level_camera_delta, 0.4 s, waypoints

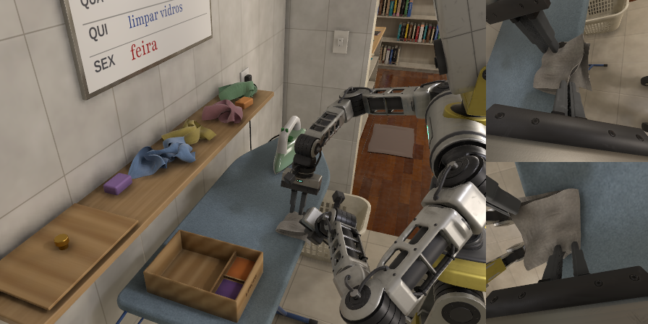R 151 743 991, -11 98 -14, -92 -5 38, 16. L 176 741 889, -20 68 70, 77 55 -32, 2. Base. Camera 1653, -1 50 87, 100 2 0

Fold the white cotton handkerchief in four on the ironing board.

R500508500500500500500 L500500500499500499502
